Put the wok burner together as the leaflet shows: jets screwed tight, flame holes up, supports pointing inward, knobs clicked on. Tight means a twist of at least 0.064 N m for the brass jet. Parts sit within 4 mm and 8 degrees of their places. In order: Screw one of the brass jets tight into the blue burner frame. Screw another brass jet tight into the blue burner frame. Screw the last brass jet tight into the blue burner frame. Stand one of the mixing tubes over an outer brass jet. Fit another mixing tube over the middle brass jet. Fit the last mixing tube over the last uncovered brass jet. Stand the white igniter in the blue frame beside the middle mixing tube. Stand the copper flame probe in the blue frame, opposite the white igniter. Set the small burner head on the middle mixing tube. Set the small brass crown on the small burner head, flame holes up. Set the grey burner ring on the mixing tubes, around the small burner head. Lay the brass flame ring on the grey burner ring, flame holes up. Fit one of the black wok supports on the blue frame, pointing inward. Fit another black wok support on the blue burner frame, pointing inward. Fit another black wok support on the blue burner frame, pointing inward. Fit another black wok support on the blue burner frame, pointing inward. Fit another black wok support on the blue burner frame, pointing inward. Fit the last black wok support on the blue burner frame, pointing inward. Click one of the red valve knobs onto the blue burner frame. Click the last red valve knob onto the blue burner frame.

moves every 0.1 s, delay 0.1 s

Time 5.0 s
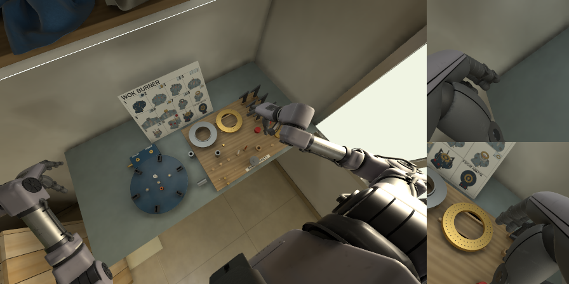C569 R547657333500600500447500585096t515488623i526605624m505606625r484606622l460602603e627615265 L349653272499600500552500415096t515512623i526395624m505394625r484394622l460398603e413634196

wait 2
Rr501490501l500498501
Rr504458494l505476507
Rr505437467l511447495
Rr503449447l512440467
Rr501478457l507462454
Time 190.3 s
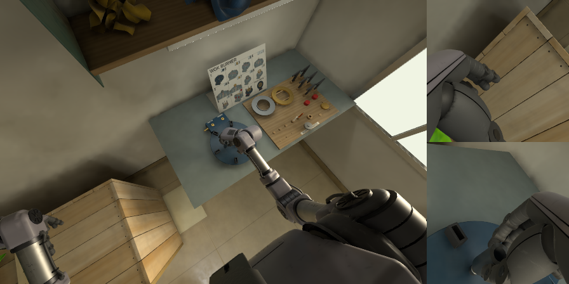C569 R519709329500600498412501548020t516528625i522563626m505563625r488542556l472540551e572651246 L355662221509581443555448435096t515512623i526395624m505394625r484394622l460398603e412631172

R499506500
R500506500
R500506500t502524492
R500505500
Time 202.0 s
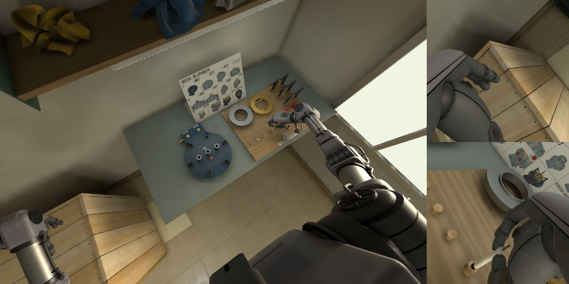C569 R595713358501600500412501548000t515537608i522554609m505544565r488541557l473539552e610626279 L356663221509581443555448435096t515512623i526395624m505394625r484394622l460398603e413631172

R458473487500494501500
R446484483500493501500m500501499r500501499l500501499
R443493482499492501500
R441496482499491501500
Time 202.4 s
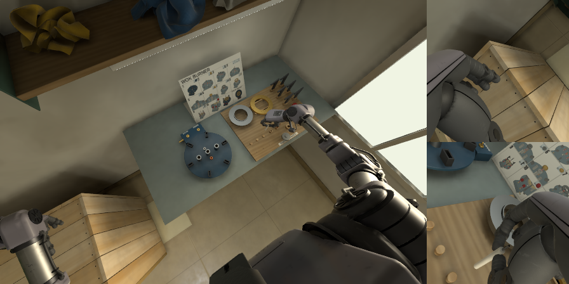C569 R577704353501600501408500540000t515537608i522554609m505544563r488543556l472540551e617625273 L356663221509581443555448435096t515512623i526395624m505394625r484394622l460398603e413631172

R440496483500492500500
R440496483500492500500
R440496482500491500500
R442496483500491501500
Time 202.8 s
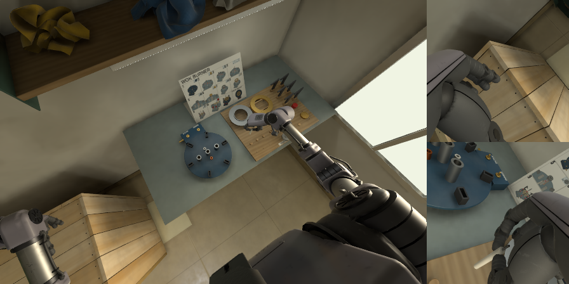C569 R552702346501600500404500529000t515537608i522554609m505545563r488543555l472540551e606636268 L356663221509581443555448435096t515512623i526395624m505394625r484394622l460398603e413631172

R441496483500492501500
R442496482500492500500
R440496482500492500500
R442496483500492500500
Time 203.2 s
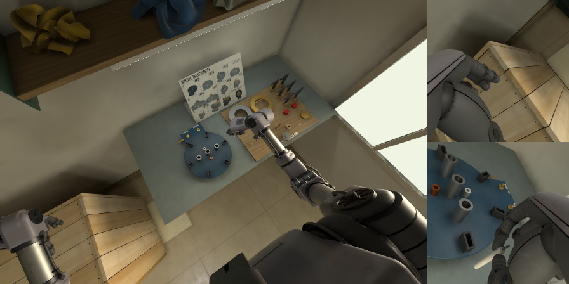C569 R528700338500600500401500517000t514537608i522554609m505545563r488543555l472540551e586646263 L356663221509581443555448435096t515512623i526395624m505394625r484394622l460398603e413631172

R441496482500492500500
R440496481500491500500
R442497482499491500500
R446499484500492500500
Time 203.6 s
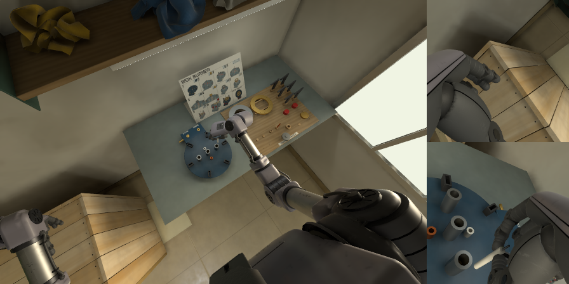C569 R500699330500600500400500503000t514537608i522554609m505545563r488543555l472540551e556650259 L356663221509581443555448435096t515512623i526395624m505394625r484394622l460398603e413631172

R456504487500494499500
R473514491
R488521497500498500500
R498516499
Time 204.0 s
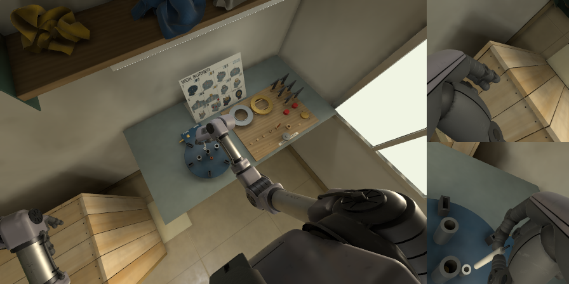C569 R487703326501600500400501497000t514537608i522554609m505545563r488543555l472540551e544648257 L356663221509581443555448435096t515512623i526395624m505394625r484394622l460398603e413631172

hold
hold
hold
R500506500499501501500
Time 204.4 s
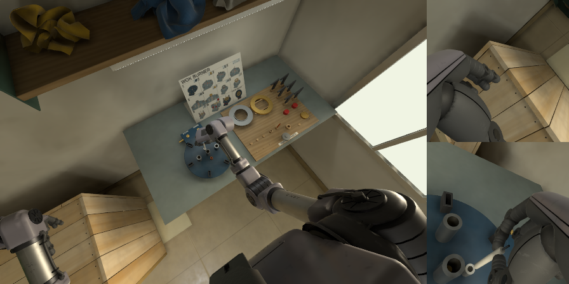C569 R487705326500600500400500496000t514537608i522554609m505545563r488543555l472540551e544648258 L356663221509581443555448435096t515512623i526395624m505394625r484394622l460398603e413631172

R500511500
R501510500498500501500t503507497
R500507500
hold
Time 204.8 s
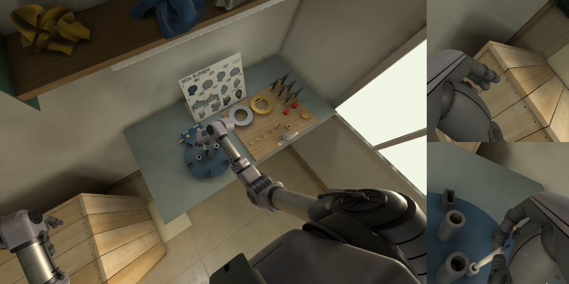C569 R487709326499600498400499497000t515537608i522554609m505545563r488543555l472540551e545648259 L356663221509581443555448435096t515512623i526395624m505394625r484394622l460398603e413631172

hold
hold
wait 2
R500500501
R500501501
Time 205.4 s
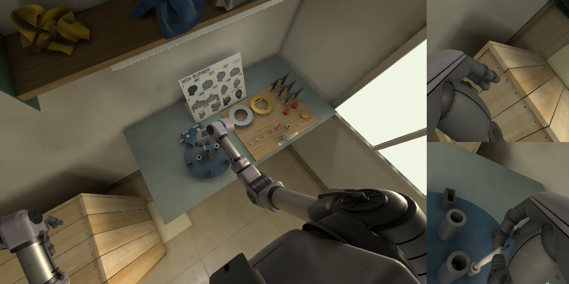C569 R487709326499600498400499497000t515537608i522554609m505545563r488543555l472540551e545648259 L356663221509581443555448435096t515512623i526395624m505394625r484394622l460398603e413631172

R500502501500500501500
R500504500
R500505500
R500505500
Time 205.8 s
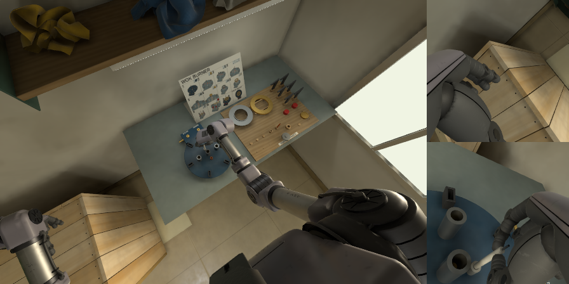C569 R487711326498600498400498497000t515537608i522554609m505545563r488543555l472540551e545648260 L356663221509581443555448435096t515512623i526395624m505394625r484394622l460398603e413631172

R500505500
R500505500
R500505500
R500505501
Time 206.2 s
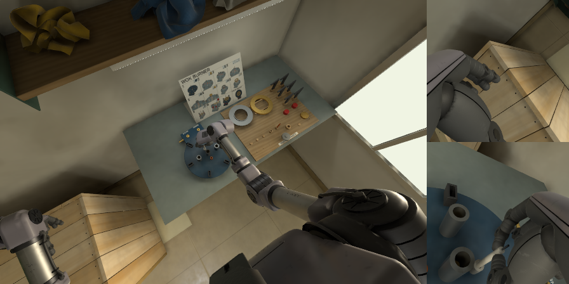C569 R487713326498600498400498497000t515537608i522554609m505545563r488543555l472540551e545648260 L356663221509581443555448435096t515512623i526395624m505394625r484394622l460398603e413631172

R500505500
R500505500
R500506500
R500505500
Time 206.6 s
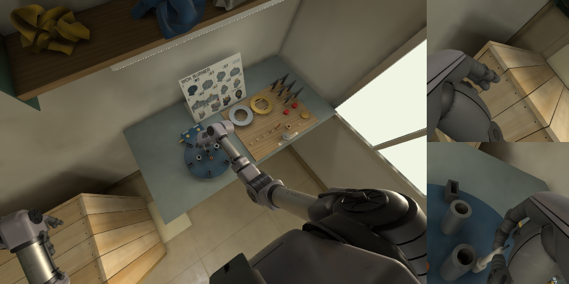C569 R487715326498600498400498497000t515537608i522554609m505545563r488543555l472540551e545647261 L356663221509581443555448435096t515512623i526395624m505394625r484394622l460398603e413631172

R500500500
hold
hold
hold
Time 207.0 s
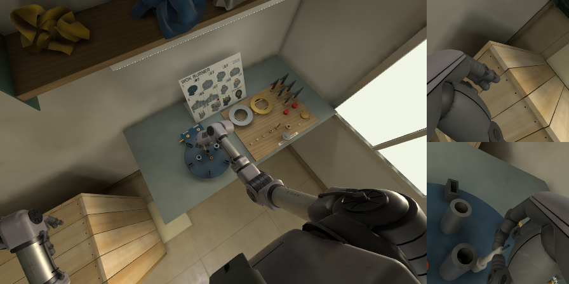C569 R487715327498600498400498497000t515537608i522554609m505545563r488543555l472540551e544647261 L356663221509581443555448435096t515512623i526395624m505394625r484394622l460398603e413631172

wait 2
Rt502506498
R500500499t501502499i500497498
Rt500499500i500501500
hold
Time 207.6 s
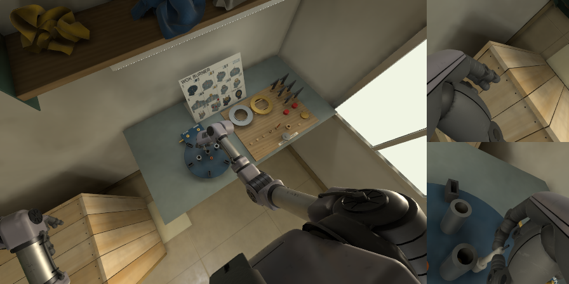C569 R487715326498600498400498497000t515536608i522554609m505545563r488543555l472540551e544647261 L356663221509581443555448435096t515512623i526395624m505394625r484394622l460398603e413631172

Rt500499500i500501500
Rt500499500i500501500
Rt500498500i500502500
Rt501493500i501508500m500499502r500499502l500499502
Rm500499506r500499505l500499504
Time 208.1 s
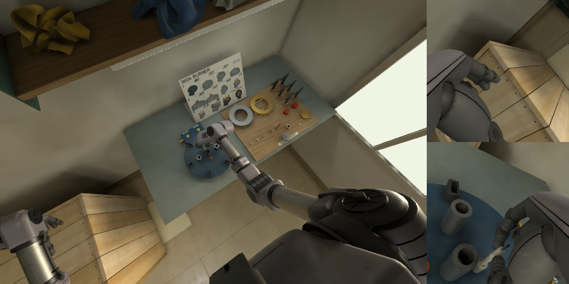C569 R487715326498600498400498497001t515534608i522556609m505545563r488543555l472540551e545648261 L356663221509581443555448435096t515512623i526395624m505394625r484394622l460398603e413631172

Rt500497500m500499508r500499506l501498505
Ri500502501m500499507r500499505l500498505
Rm500500505r500499505l500499504
Rm500500503r500499504l500500503
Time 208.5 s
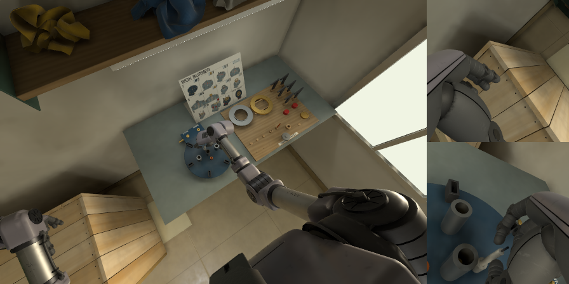C569 R487715326498600498400498497009t515529608i522564609m505543570r488541561l473538556e544648261 L356663221509581443555448435096t515512623i526395624m505394625r484394622l460398603e413631172

R500499500t500500501m500501502r500499503l500500502
hold
R500492500
R501484500t500499500i500501500
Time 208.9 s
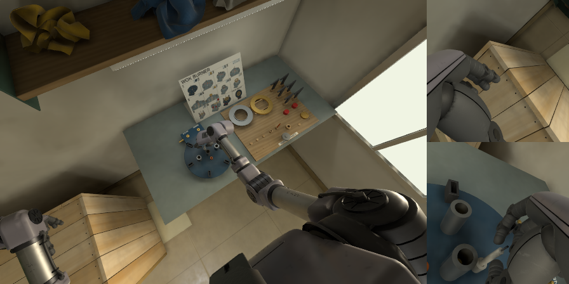C569 R487715326498600498400498497009t515529608i522564610m505544574r489540566l473537559e545648260 L356663221509581443555448435096t515512623i526395624m505394625r484394622l460398603e413631172

R511477503
R524476506
R541484511
R553494514500500499500
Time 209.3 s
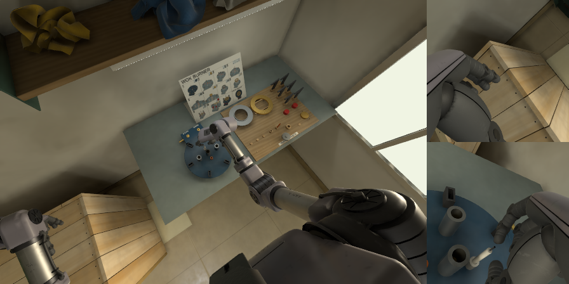C569 R492707327498600498400498497011t515529609i522565610m505544574r489540566l473537559e549649259 L356663221509581443555448435096t515512623i526395624m505394625r484394622l460398603e413631172

R559501516
R559502516
R561503516
R560502515
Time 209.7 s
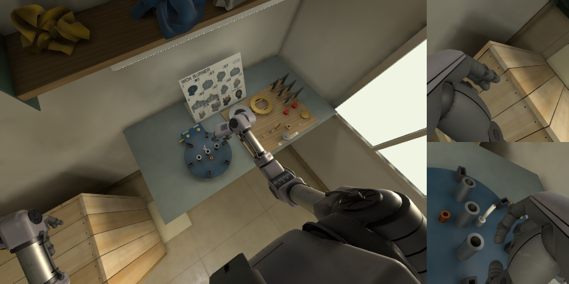C569 R515705333499600498400499497011t515529609i523565610m505544574r489540566l473537559e569649264 L356663221509581443555448435096t515512623i526395624m505394625r484394622l460398603e413631172

R560502515501500500500
R560502516
R561503516
R560502516
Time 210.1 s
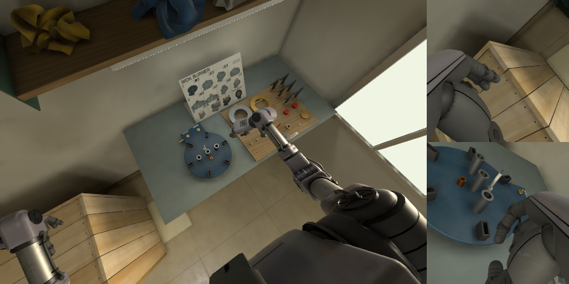C569 R540706340499600499400499497011t515528609i523565610m505544574r489540566l473537559e591642270 L356663221510581443555448435096t515512623i526395624m505394625r484394622l460398603e413631172

R559502516500501499500
R560502516
R556502514
R550502513501500500500
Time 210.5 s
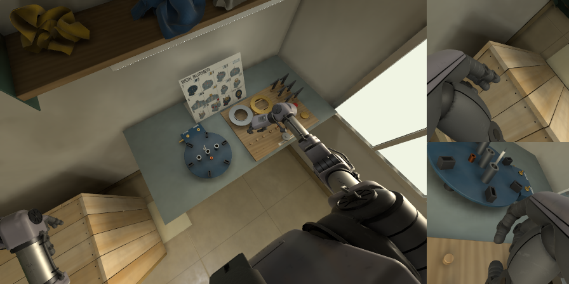C569 R565707346500600499400500498011t515528609i523565610m505544574r489540566l473537559e604633276 L356663221509581443555448435096t515512623i526395624m505394625r484394622l460398603e413631172

R541502511
R532501508
R519501504
hold
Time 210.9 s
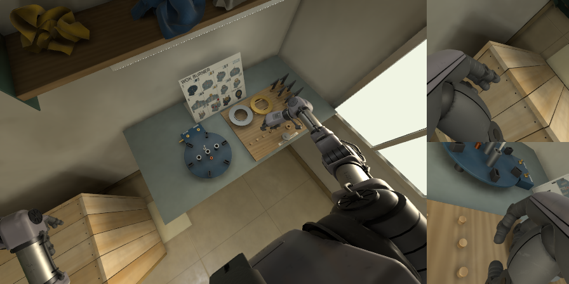C569 R583708351499600500400499498011t515528609i523565610m505544574r489540566l473537559e608627281 L356663221509581443555448435096t515512623i526395624m505394625r484394622l460398603e413631172

hold
R499500500
hold
B500493500
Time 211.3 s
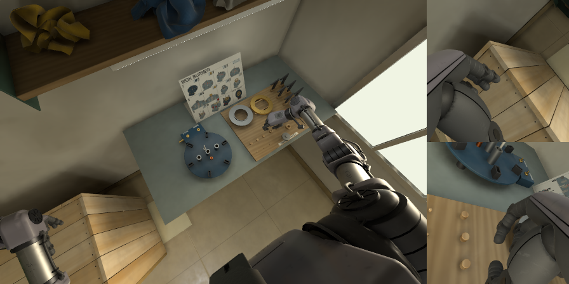C569 R585708351500600500400500498011t515528609i523565610m505544574r489540566l473537559e608626282 L356663221509581443555448435096t515512623i526395624m505394625r484394622l460398603e413631172

R500500500 B500478501
B500462501
B501453502
B501453502
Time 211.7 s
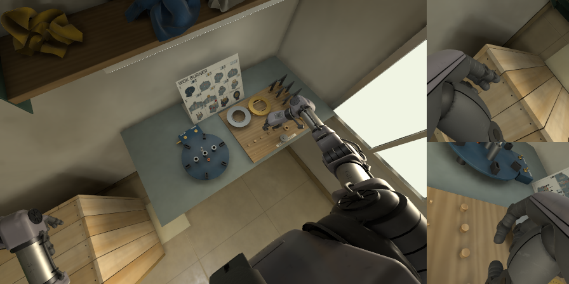C568 R584706356500600500400500498011t515528609i523565610m505544574r489540566l473537559e608624287 L355661226509581443555448435096t515512623i526395624m505394625r484394622l460398603e412629178

B501461502
B500477501
hold
hold
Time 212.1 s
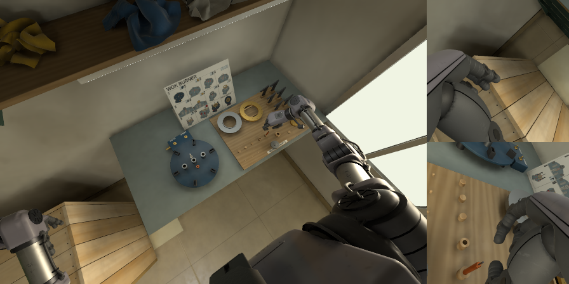C568 R586710355500600500400500496011t515528609i523565610m505544574r489540566l473537559e610629285 L359666221510582443556448435096t515512623i526395624m505394625r484394622l460398603e415634173

hold
hold
hold
hold
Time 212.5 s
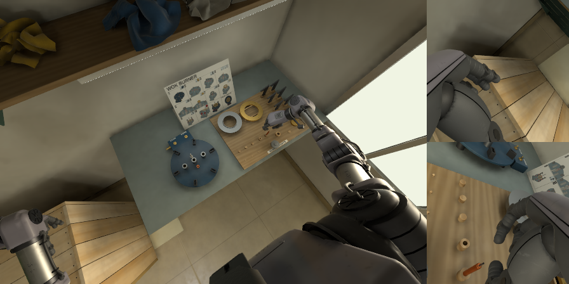C569 R585711354500600500400500496011t515528609i523565610m505544574r489540566l473537559e609629285 L358666221510581443556448436096t515512623i526395624m505394625r484394622l460398603e415634173

R501511500
R502521501
R501527500
R501526501
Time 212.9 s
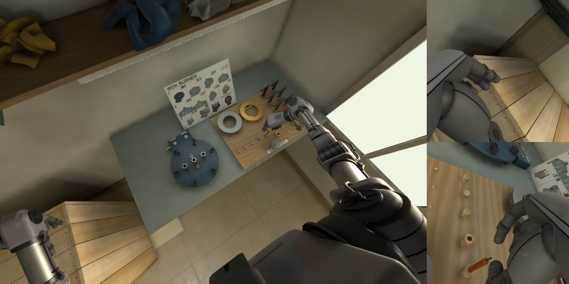C569 R585716354499600500400499497011t515528609i523565610m505544574r489540566l473537559e605630287 L358666221510581443556448436096t515512623i526395624m505394625r484394622l460398603e415634173

R501519500
R500512500
hold
R500502500
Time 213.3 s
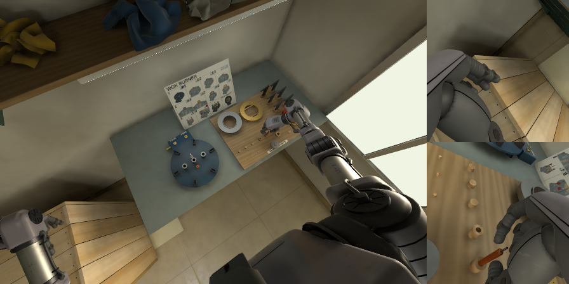C569 R586724354499600500400499496011t515528609i523565610m505544574r489540566l473537559e596631293 L358666221510581443556448436096t515512623i526395624m505394625r484394622l460398603e415634173

hold
Rt500502500i500498500
Rt500505500i499495500
hold
Ri499495500
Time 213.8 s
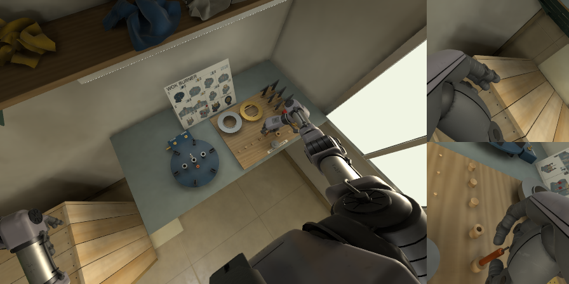C569 R586724354500600500400500496006t515531609i522562610m505544574r489540566l473537559e596631293 L358666221510581443556448436096t515512623i526395624m505394625r484394622l460398603e415634173

Rt500502500i499495500
Rt500502500i499495500
Rt500502500i499494500
Rt500503500i499494500
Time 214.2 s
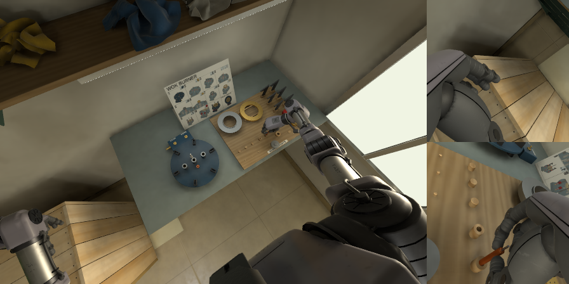C569 R586724354500600500400500496000t515534609i522556610m505544574r489540566l473537559e596631293 L358666221510581443556448436096t515512623i526395624m505394625r484394622l460398603e415634173

Rt500500499i500499499
Rt501503498i500497497m500500499
Rt502507496i500495495m500500497r500500497l500500498
Rt502508496i500493495
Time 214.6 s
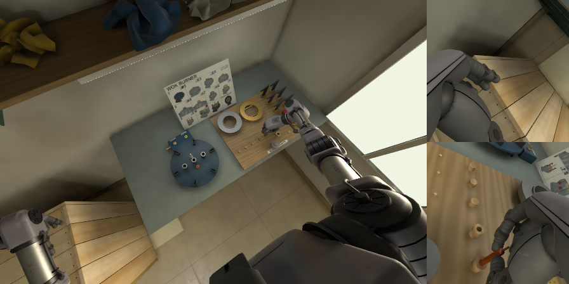C569 R586724354500600500400500496000t515535608i521553609m505544573r489540566l473537559e596631293 L358666221510581443556448436096t515512623i526395624m505394625r484394622l460398603e415634173

Rm500500497r500500497l500500497
Rt501508497i499493496m500500497r500500497
Rm500500497l500500498
Rm500500497r500500497l500500498
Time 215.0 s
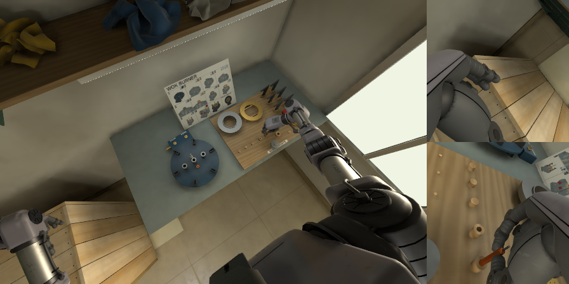C569 R586724354500600500400500496000t515536608i521553609m505544569r489540561l473537556e596631293 L358666221510581443556448436096t515512623i526395624m505394625r484394622l460398603e415634173

Rm500500497r500501497l500500498
R500499500
R500494500m500500497r500501498l500501498
R499488500
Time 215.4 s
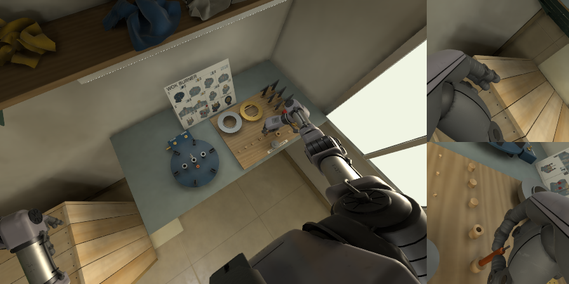C569 R585723354500600500400500497000t515536608i521553609m505544566r488541558l473537554e596631293 L358666221510581443556448436096t515512623i526395624m505394625r484394622l460398603e415634173

R491483496m500501498r500501498l500501498
R478480490
R463483482
R452486477m500500499r500501499l500501499
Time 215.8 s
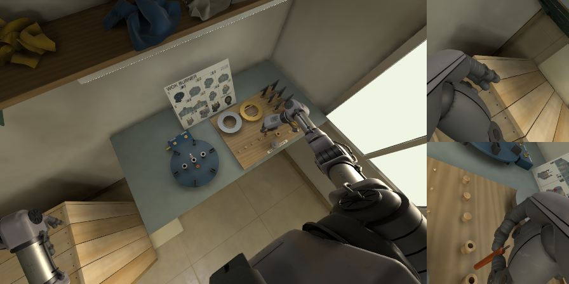C569 R579716351500600500400500496000t514536608i521553609m505545563r488542556l473539552e604633285 L358666221510581443556448436096t515512623i526395624m505394625r484394622l460398603e415634173

R447489476
R445489476
R445490476
R446490476
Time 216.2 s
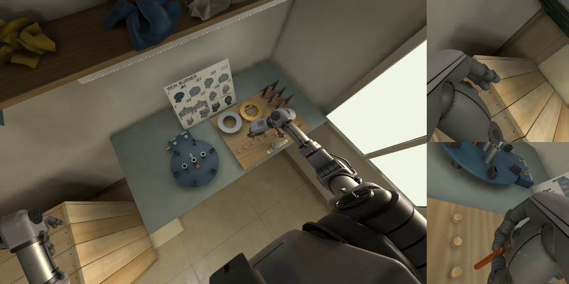C569 R558711341500600500400500497000t514536608i521553609m505545563r488543555l472539551e606638273 L358666221510581443556448436096t515512623i526395624m505394625r484394622l460398603e415634173

R447490476
R447490476
R446490476
R447490477
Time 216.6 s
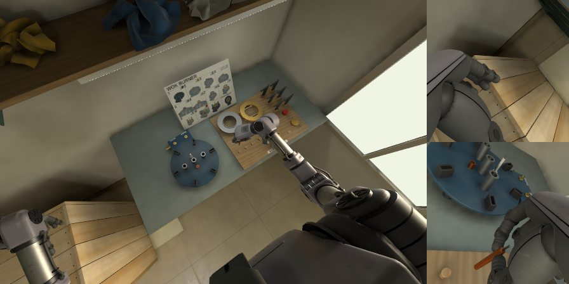C569 R533706330500600500400500497000t514536608i521553609m505545563r488543555l472539551e591649261 L358666221510581443556448436096t515512623i526395624m505394625r484394622l460398603e415634173

R450490478
R457492481
R464493484
R474495488
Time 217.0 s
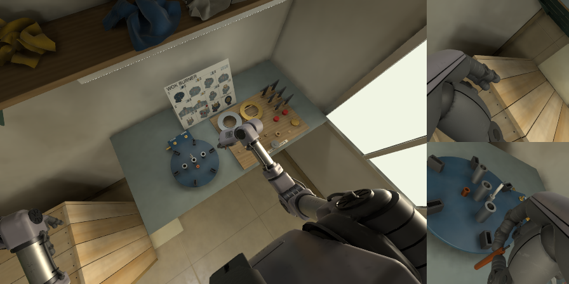C569 R516703322500600500400500497000t514536608i521553609m505545563r488543555l472539551e576654254 L358666221510581443556448436096t515512623i526395624m505394625r484394622l460398603e415634173

R486497493
hold
hold
hold
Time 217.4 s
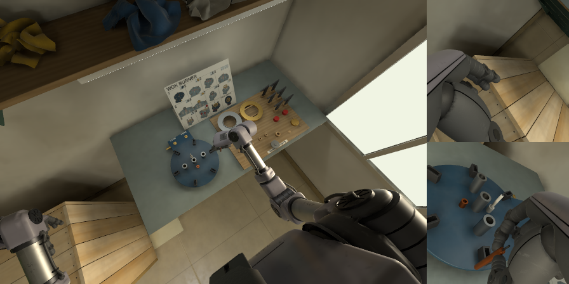C569 R511702320500600500400500497000t514536608i521553609m505545563r488543555l472539551e568655250 L358666221510581443556448436096t515512623i526395624m505394625r484394622l460398603e415634173

B500501500
B500509500
B501523500
B501539500
R497500499 B502551499
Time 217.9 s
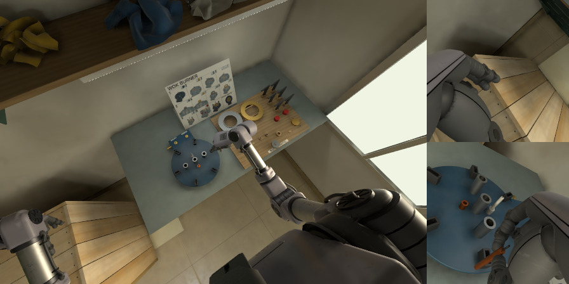C569 R508702320500600500400500498000t514536608i521553609m505545563r488543555l472539551e564654250 L354665223509581443555448435096t515512623i526395624m505394625r484394622l460398603e410634174

B502557499
B502557499
B501551500
B501540500
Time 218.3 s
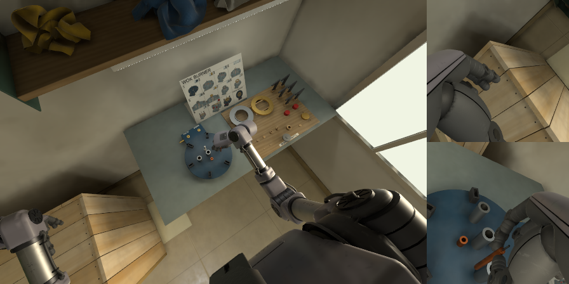C569 R507698313500600500400500497000t514536608i521553609m505545563r488543555l472539551e564650244 L353661216510581443555448435096t515512623i526395624m505394625r484394622l460398603e410630167

B501526500
hold
hold
hold
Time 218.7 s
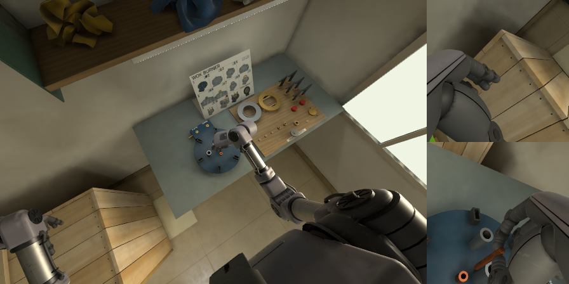C569 R509701318500600500400500497000t514536608i521553609m505545563r488543555l472539551e566653248 L355664220510581443555448435096t515512623i526395624m505394625r484394622l460398603e412633172

hold
hold
Rt503507497i499492496l500501500
hold
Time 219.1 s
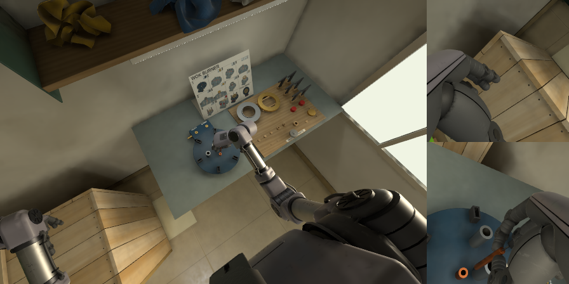C569 R507698319500600500400500498000t514536608i521553609m505545563r488543555l472539551e564651250 L353662222509581443555448435096t515512623i526395624m505394625r484394622l460398603e410630174

hold
hold
R500507500499500501500
R500514500498500501500
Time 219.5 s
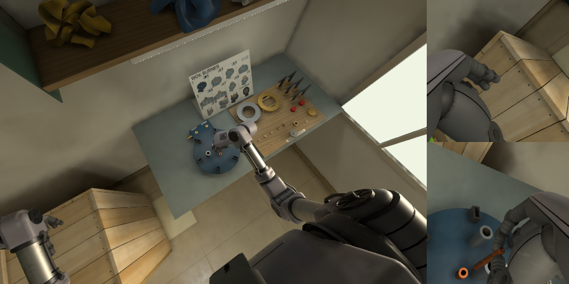C569 R507698319500600500400500498000t515536608i521553610m505545563r488543555l472540551e564651250 L353662222509581443555448435096t515512623i526395624m505394625r484394622l460398603e410630174

R501519500498500501500
R500519499
R500515499
R500510500
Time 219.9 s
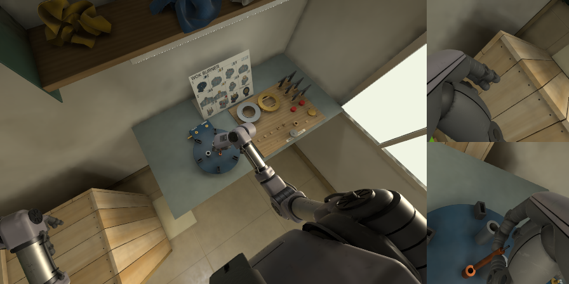C569 R508705319498600498400498498000t515536608i521553610m505545563r488543555l472540551e564651251 L353662222509581443555448435096t515512623i526395624m505394625r484394622l460398603e410630174

R500505501500500500500
hold
hold
hold
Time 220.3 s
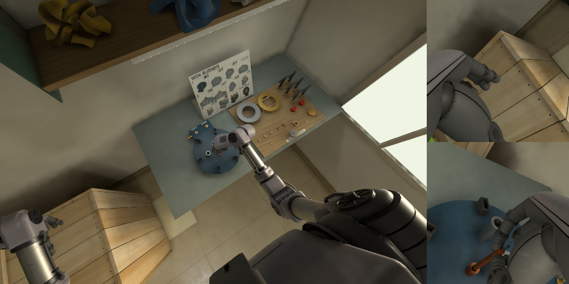C569 R507708319498600498400498498000t515536608i521553610m505545563r488543555l472540551e564651251 L353662222509581443555448435096t515512623i526395624m505394625r484394622l460398603e410630174

R500500500500500501500
R500501500
R501503500501500501500
R500505500
R500505500
